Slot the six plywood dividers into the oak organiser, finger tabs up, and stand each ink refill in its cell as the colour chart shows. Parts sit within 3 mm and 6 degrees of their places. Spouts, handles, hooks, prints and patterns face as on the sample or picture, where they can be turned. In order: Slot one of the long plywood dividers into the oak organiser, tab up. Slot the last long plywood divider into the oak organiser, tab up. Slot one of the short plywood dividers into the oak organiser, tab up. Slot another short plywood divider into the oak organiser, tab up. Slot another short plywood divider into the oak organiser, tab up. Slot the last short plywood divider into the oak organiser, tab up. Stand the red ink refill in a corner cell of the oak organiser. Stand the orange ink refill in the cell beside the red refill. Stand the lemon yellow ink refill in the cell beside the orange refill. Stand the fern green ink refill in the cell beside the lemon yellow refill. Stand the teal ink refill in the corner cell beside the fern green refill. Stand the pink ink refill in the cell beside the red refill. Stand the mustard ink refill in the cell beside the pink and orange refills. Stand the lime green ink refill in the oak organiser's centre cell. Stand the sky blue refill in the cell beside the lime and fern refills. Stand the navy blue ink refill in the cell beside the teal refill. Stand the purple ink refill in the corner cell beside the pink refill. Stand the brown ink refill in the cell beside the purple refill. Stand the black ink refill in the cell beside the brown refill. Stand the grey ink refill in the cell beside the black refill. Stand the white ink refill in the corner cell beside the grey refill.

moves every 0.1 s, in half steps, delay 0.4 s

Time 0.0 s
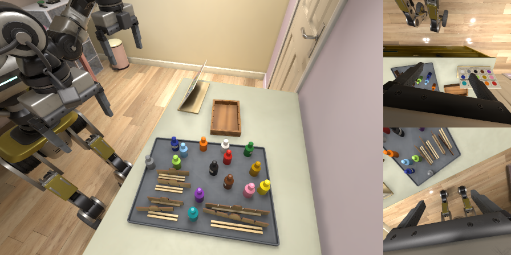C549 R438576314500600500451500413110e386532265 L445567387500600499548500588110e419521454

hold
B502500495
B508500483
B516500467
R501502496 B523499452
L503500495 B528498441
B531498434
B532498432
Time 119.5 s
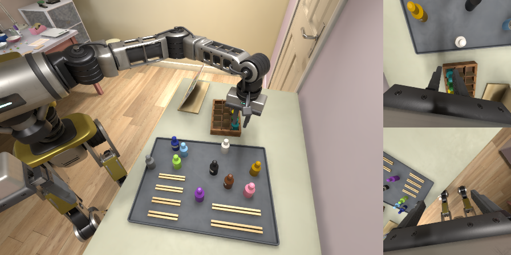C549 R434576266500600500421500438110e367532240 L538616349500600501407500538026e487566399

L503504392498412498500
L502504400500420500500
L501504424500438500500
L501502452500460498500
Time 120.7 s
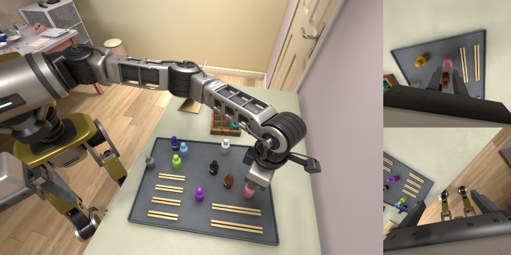C549 R434576266500600500421500438110e367532240 L539618299500600500445500416026e493570354

hold
L500504500500474500500
L500508500500444500500
L498510500500424500500
L498512498500414500500
L498518498500426500500
L498526498500446500500
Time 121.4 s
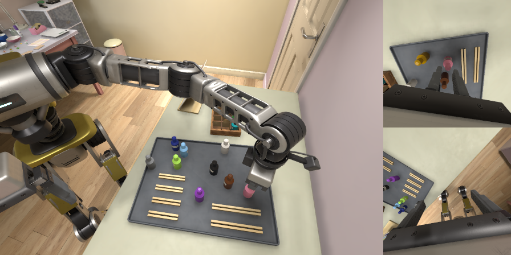C549 R434576266500600500421500438110e367532240 L539618299500600500457500410026e493571354

L500530500500472500500
L500530500
L500520500
L500508500500500498500
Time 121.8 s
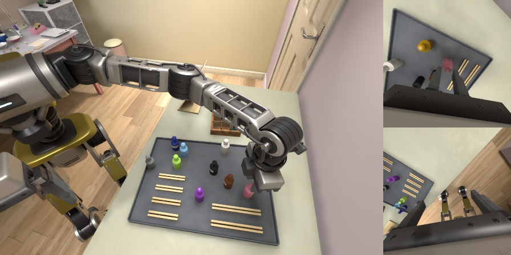C549 R434576266500600500421500438110e367532240 L539622299500600500511500401026e492572354

hold
L500500502500500500500
L500500500500500500474
hold
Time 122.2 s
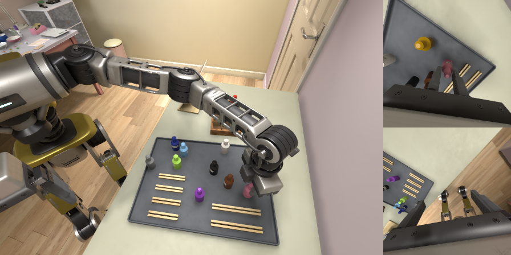C549 R434576266500600500421500438110e367532240 L539627299500600500519500402026e492575354

L500500500
hold
L500496500
L500474500
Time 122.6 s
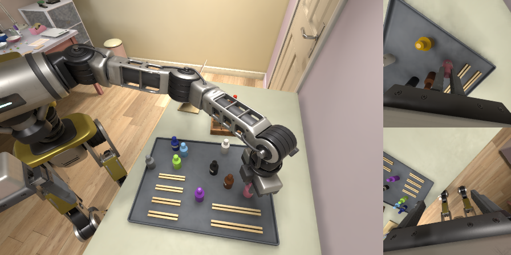C549 R434576266500600500421500438110e367532240 L539627299500600500519500402015e492575354

L500448500
L500424500
L500410504500504502500
L499414528500524502500
L498432558500550500500
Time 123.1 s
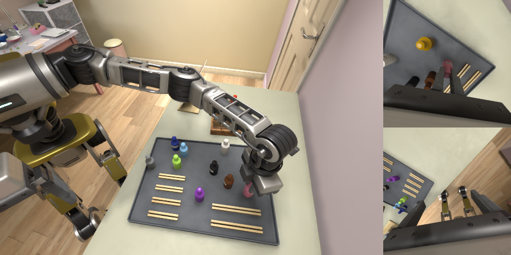C549 R434576266500600500421500438110e367532240 L539625299500600500519500402015e492574354

L497462590500574500500
L495488610500590502500
L495500616500598502500
L495500616500600502500
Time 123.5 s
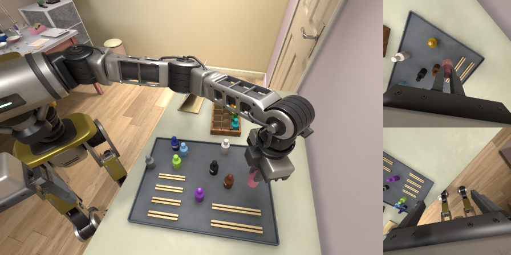C549 R434576266500600500421500438110e367532240 L539607301500600500512500401015e493567356

L493500616500600500500
L493500616500600500500
L495500616500600502500
L495500616500600502500
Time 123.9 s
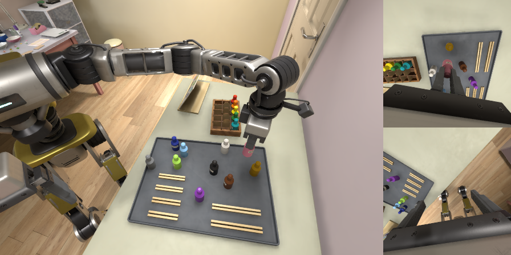C549 R434576266500600500421500438110e367532240 L538602324500600500450500413015e493566378

L495500614500600500500
L495500614500600500500
L495500616502600502500
L495498616500600502500e457488554
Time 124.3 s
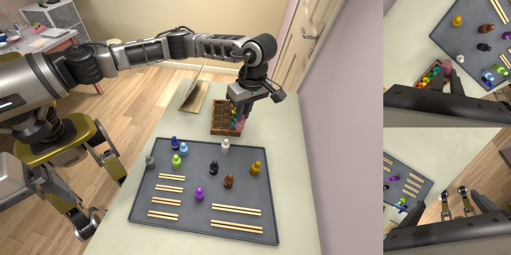C549 R434576266500600500421500438110e367532240 L536603349500600500404500471015e487564399

L495498612500596500500e455494548
L496502602500590500500
L497512576500568500500
L498520546502542500500
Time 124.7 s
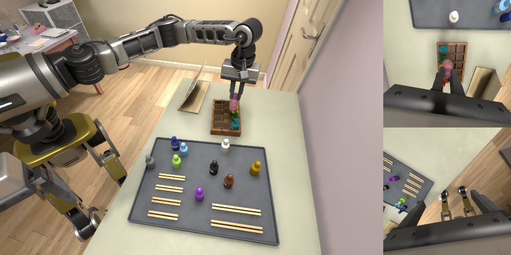C549 R434576266500600500421500438110e367532240 L535603375500600500410500544015e477560415

L500516522502520500500
hold
hold
hold
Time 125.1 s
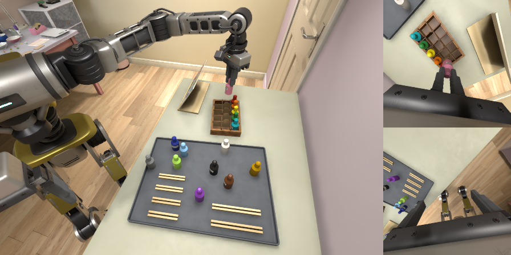C549 R434576266500600500421500438110e367532240 L534604396500600499453501588015e468559423

hold
hold
L500498498
hold
L500500498
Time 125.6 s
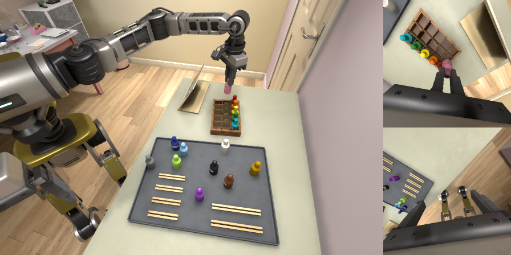C549 R434576266500600500421500438110e367532240 L534606399500600500461500592015e467558424

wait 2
L500520500
L500540500
L500546500
L500544500
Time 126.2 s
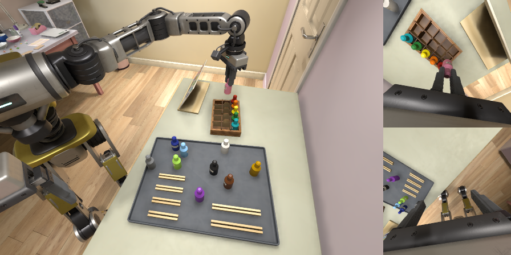C549 R434576266500600500421500438110e367532240 L534606398500600500461500592015e467558424

L500542500
L500540500
L500536500
L500532500
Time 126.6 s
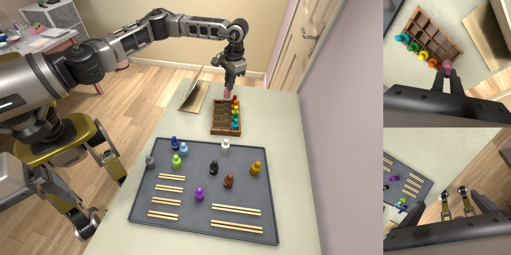C549 R434576266500600500421500438110e367532240 L534613398500600500461500592015e467558424

L500526500
L500522500
L500512500
hold
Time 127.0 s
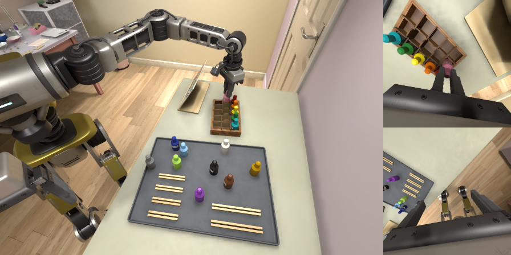C549 R434576266500600500421500438110e367532240 L534621398500600500461500592015e467558424

hold
hold
hold
hold
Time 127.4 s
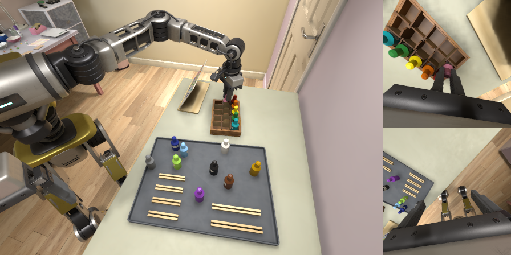C549 R434576266500600500421500438110e367532240 L534626398500600500461500592015e468558423

L500498502
hold
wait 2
L500500500500500500511
hold
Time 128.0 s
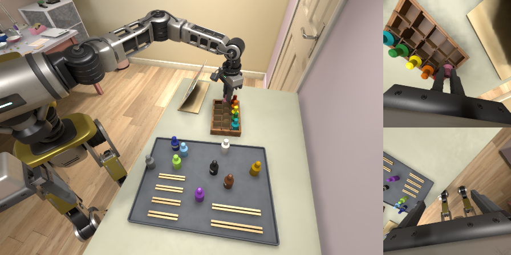C549 R434576266500600500421500438110e367532240 L534626399500600500461500592015e468558424

hold
hold
L500490500
L500470500e493504505
L502456482500488500500e500508500
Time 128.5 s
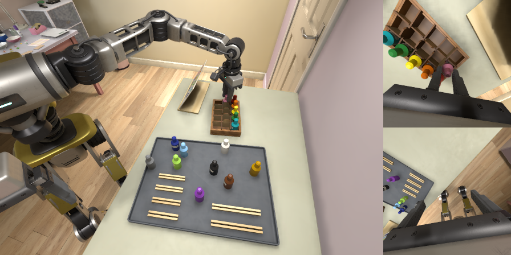C549 R434576266500600500421500438110e367532240 L534626399500600500461500592026e468558424

L507456452500466500500
L514470423500446500500
L515488403500432500500
L516500393500424500500
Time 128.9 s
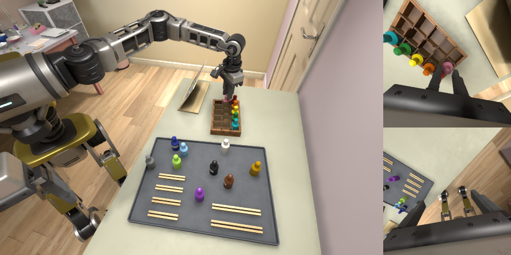C549 R434576266500600500421500438110e367532240 L534621398500600500460500592026e467559424

L517504389500422500500
L519504389500422500500
L519504389500422498500
L517504391500422498500
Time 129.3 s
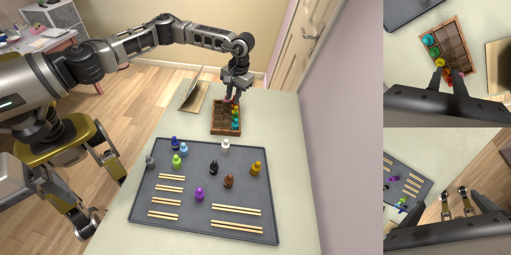C549 R434576266500600500421500438110e367532240 L537616381500600500426500567026e473560418

L517502391500422500500
L519502391500422500500
L519504389500422498500
L516504393500424498500
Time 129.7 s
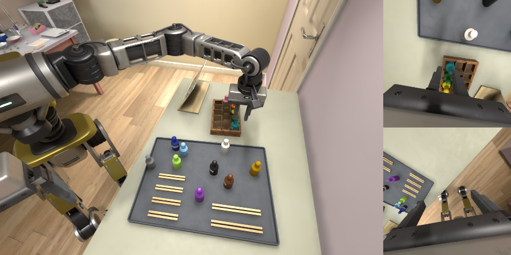C549 R434576266500600500421500438110e367532240 L541617356500600500401500514026e484564404

L516502401500430498500e513498407
L512502419500442500500
L510502443500458500500
L505502468500476498500
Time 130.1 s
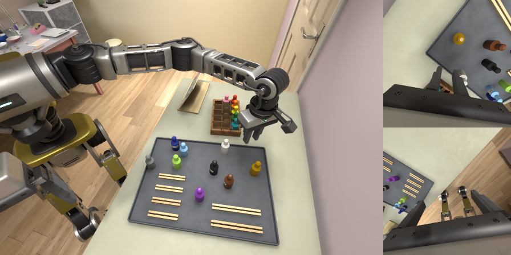C549 R434576266500600500421500438110e367531240 L545617332500600500410500457026e492568384

L503500488500490498500
hold
hold
hold
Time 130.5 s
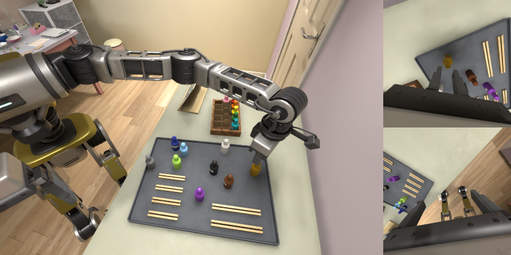C549 R434576266500600500421500438110e367532240 L547618317499600500432500426026e494567366

L502514502
L502526504
L502530504
L500528502
L500526500
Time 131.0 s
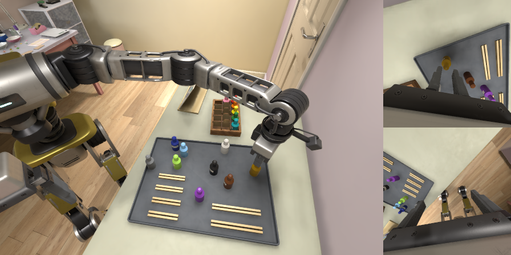C549 R434576266500600500421500438110e367532240 L547618316500600501434500425026e494567364

L500524500
L500514500
hold
hold
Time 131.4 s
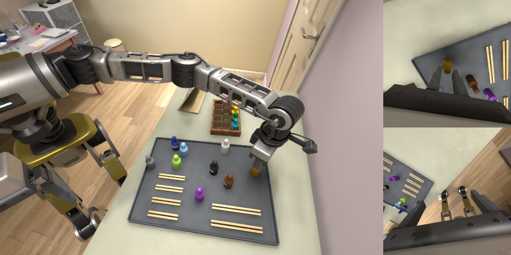C549 R434576266500600500421500438110e367532240 L548624317500600500434500425026e494569364

L500500500500500500474
hold
hold
hold
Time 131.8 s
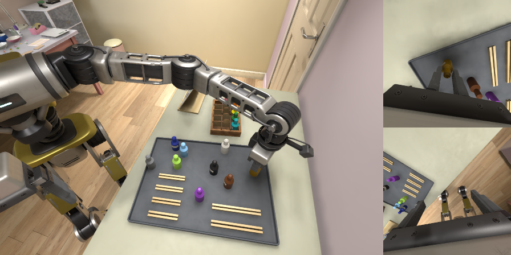C549 R434576266500600500421500438110e367532240 L548627316500600500434500425026e494571364

L500496500
L500474500
L500448500
L500424500
L499410506500496500500
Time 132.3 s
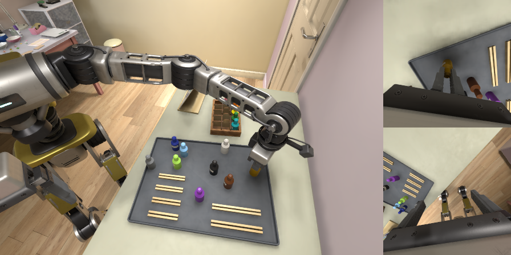C549 R434576266500600500421500438110e367532240 L548627316500600500434500425014e494571364

L495414530500474500500
L488432559500450500500
L483462589500426500500
L480488607500408500500
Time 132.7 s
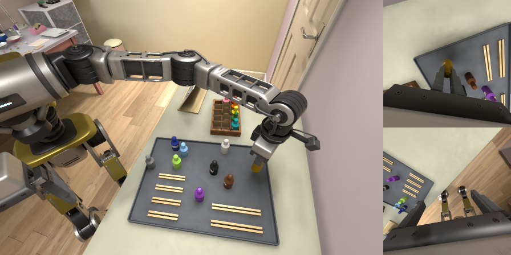C549 R434576266500600500421500438110e367532240 L548617316500600500434500425014e494567364

L477500614500402502500
L477500614500400502500
L477500614500400500500
L477498614500400500500
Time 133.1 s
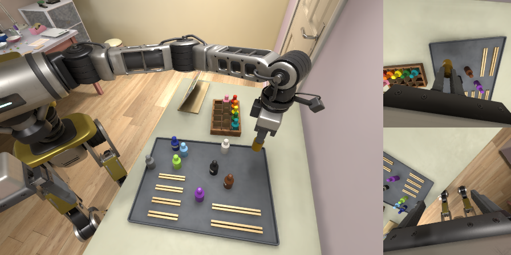C549 R434576266500600500421500438110e367532240 L545602328501600500464500407014e493562377

L477498614500400500500
L477500614502402502500
L479500611502404502500
L480502601500412500500e450494557
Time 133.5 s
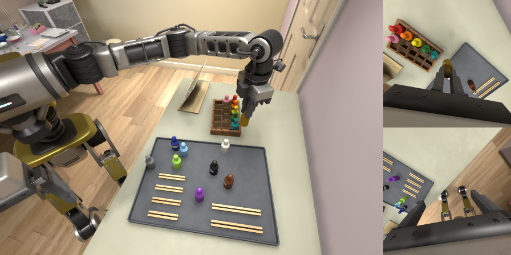C549 R434576266500600500421500438110e367532240 L540602353500600499537499407014e487563400

L485512575500434500500e462500540
L490520545500460500500e476502524
L496514522502480500500
hold
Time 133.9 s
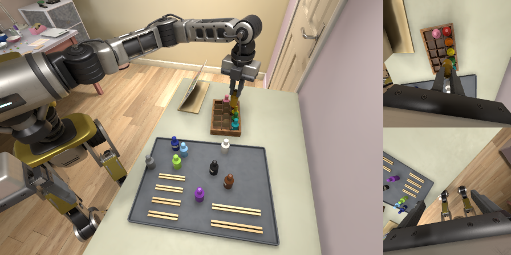C549 R434576266500600500421500438110e367532240 L535602378500600500590500457014e475561416

L500500500500500500500
hold
L500504500
L500520500
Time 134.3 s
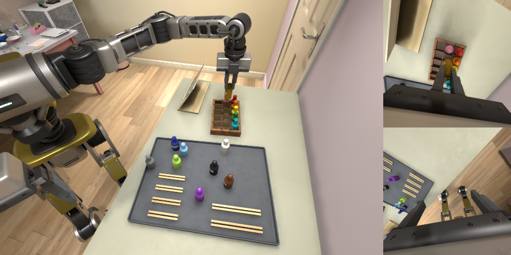C549 R434577266500600500421500438110e367532240 L533605390500600500600500490014e469561422

L500538500500502500500
L500546500
L500544500
L500540500
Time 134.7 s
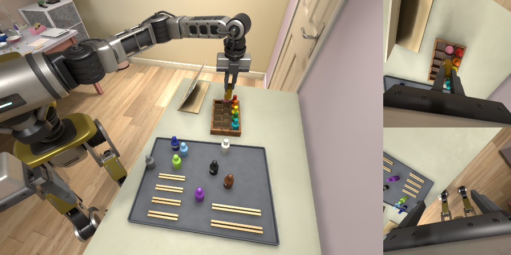C549 R434576266500600500421500438110e367532240 L533606390500600500600500490014e469561423

L500538500
L500536500
L500534500
L500528500
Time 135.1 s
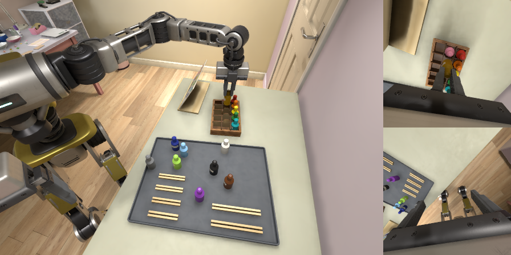C549 R434576266500600500421500438110e367532240 L533615390500600500599500490014e469560423

L500520500
L500512500
hold
hold
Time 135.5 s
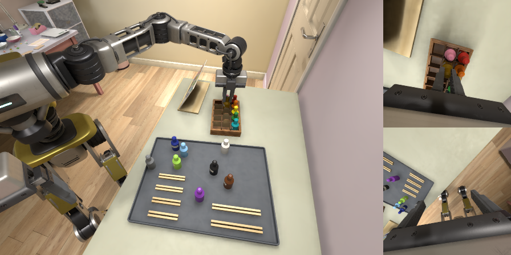C549 R434576266500600500421500438110e367532240 L533623390500600500599500490014e469560423

hold
L500500500500500500512
hold
hold
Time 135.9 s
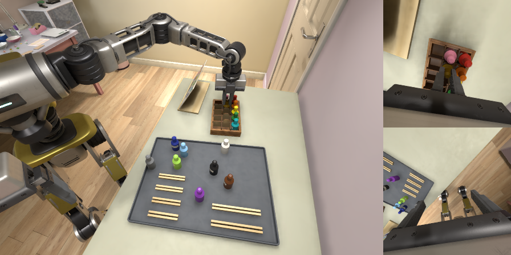C549 R434576266500600500421500438110e367532240 L533626390500600500599500490014e469560422

hold
L500486500
L500464500
L489452487500520500500
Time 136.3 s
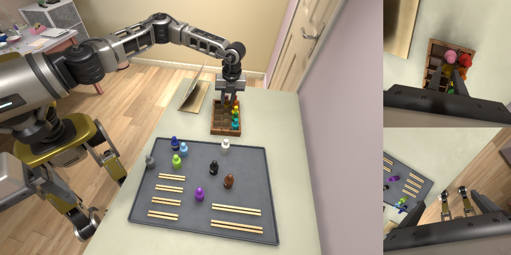C549 R434576266500600500421500438110e367532240 L533626390500600500599500490026e469560422

L473458463500552500500e495506506
L461474446500578500500
L454492439500590500500
L450500437500594502500
